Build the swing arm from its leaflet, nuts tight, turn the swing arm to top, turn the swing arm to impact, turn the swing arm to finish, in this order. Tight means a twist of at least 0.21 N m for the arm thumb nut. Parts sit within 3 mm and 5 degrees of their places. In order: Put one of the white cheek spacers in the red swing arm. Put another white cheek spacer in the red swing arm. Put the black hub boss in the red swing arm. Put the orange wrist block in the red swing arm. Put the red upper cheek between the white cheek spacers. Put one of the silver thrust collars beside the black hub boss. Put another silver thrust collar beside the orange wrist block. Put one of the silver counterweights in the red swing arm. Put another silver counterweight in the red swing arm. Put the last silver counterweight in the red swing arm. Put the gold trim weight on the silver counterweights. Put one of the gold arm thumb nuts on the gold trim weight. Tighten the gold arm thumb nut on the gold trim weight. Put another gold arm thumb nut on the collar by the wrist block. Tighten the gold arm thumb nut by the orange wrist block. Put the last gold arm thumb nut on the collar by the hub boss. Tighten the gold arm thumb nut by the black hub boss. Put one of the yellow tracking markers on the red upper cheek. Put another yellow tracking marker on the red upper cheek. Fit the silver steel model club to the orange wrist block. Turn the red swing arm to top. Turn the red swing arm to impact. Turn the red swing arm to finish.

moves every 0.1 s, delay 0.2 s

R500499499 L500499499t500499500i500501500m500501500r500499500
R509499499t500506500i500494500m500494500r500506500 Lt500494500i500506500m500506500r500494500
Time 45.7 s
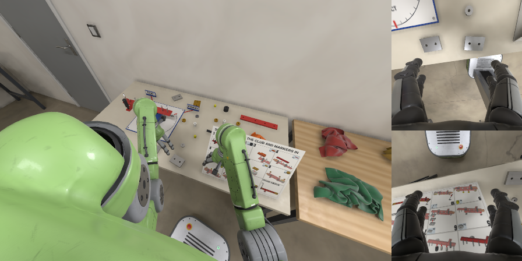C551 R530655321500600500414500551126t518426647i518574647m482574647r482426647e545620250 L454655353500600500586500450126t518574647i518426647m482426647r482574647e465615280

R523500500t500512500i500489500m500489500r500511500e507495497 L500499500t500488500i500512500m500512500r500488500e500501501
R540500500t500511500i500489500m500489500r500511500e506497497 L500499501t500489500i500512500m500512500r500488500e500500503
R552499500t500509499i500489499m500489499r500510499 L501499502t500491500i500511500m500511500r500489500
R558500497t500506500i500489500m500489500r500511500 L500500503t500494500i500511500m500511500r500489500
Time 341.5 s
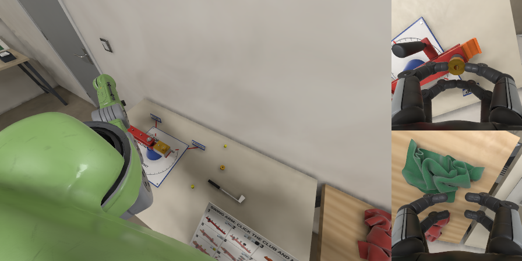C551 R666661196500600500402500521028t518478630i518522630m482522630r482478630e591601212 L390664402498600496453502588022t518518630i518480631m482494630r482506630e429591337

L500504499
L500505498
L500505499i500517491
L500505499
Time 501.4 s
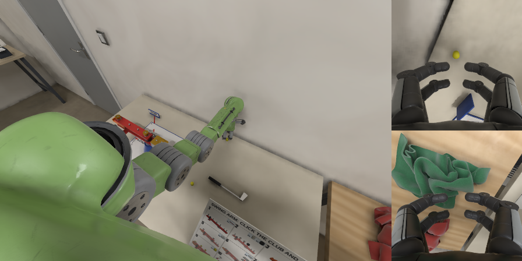C551 R666661196500600500402500521028t518478630i518522630m482522630r482478630e590599212 L549681387500600500495500400024t519520631i518480631m482480631r482520631e504613325

L499524500500500501500
L499528500
L500525501
L499521500
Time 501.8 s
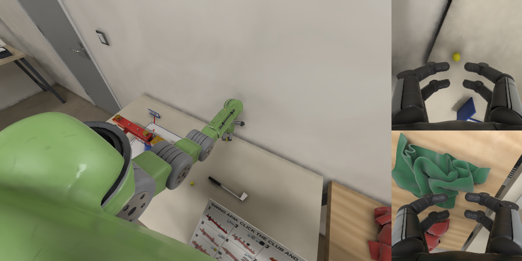C551 R666661196500600500402500521028t518478630i518522630m482522630r482478630e590599212 L549688388499600499495499400024t519520631i518480631m482480631r482520631e505610327

L498514499
L498507499
hold
hold
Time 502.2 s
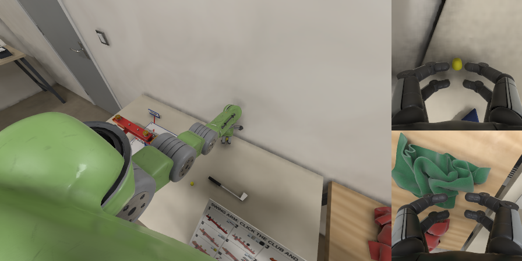C551 R666661196500600500402500521028t518478630i518522630m482522630r482478630e590599212 L549696388499600500495499400024t519520631i518480631m482480631r482520631e507606329

Lt500498500i500501500m500501500r500499500
Lt500494500i500505500m500505500r500495500
hold
Li500505500m500505500r500495500
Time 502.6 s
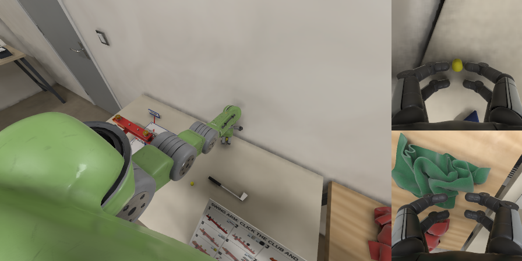C551 R666661196500600500402500521028t518478630i518522630m482522630r482478630e590599212 L549696388499600500495500400022t519519631i518480631m482480631r482519631e507605329

Lt500502500i500501500m500505500r500495500
Lm500505500r500495500
Lm500505500r500495500
Lm500505500r500495500
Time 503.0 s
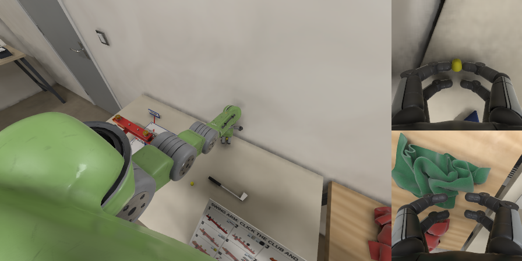C551 R666661196500600500402500521028t518478630i518522630m482522630r482478630e590599212 L549696388499600500495500400016t519516631i518484631m482487631r482513631e507606329

Lm500505500r500495500
Lm500505500r500495500
Lt500495498i500505497m500504497r500496497
Lt500498500i500501500m500501500r500499500
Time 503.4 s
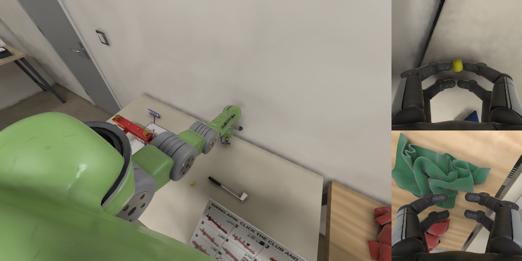C551 R666661196500600500402500521028t518478630i518522630m482522630r482478630e590599212 L549696388499600500495500400017t519517631i518484631m482492631r482507631e507606329

Lt500498500i500501500m500502499r500498499
Lt500495498i500507497m500508496r500492496
Lt500490494i500514492m500514491r500486491
Lt500489493i500517490m500517489r500484489
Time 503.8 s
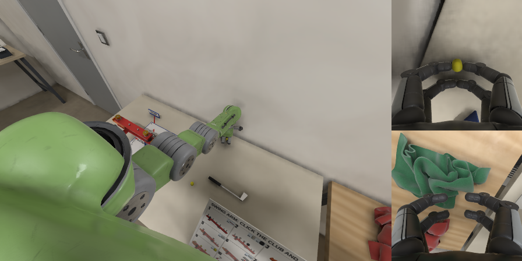C551 R666661196500600500402500521028t518478630i518522630m482522630r482478630e590599212 L549696388499600500495500400015t519516631i518484631m482493631r482507631e507606329

Lm500516489
Lt500489495i500517491m500517489r500483489
R498496500 L498495499e499499499
R498488500e501489500 L498488499e499492499
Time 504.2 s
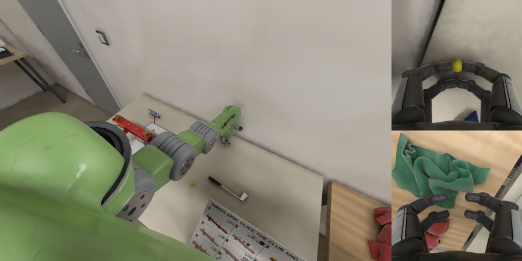C551 R666661196500600500402500521028t518478630i518522630m482522630r482478630e590599212 L549696388499600500495500400012t519514630i518486630m482494630r482506630e507606329

R499480499e501482500 L498480499e499486498
R499475499e502478500 L498474498e498484497
R498475499e501478500 L498474498e499482498
R499478500e501480500 L498478498e501477501
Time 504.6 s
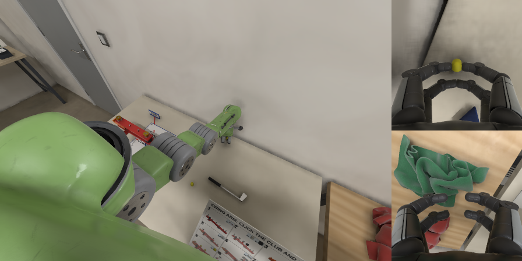C551 R666660196500600500402500521028t518478630i518522630m482522630r482478630e590597212 L549695388499600500495500400012t519513631i518485631m482494631r482505631e506607328

R499487500e501484500 L498487499e503473505
Le503482504
L499499499
hold
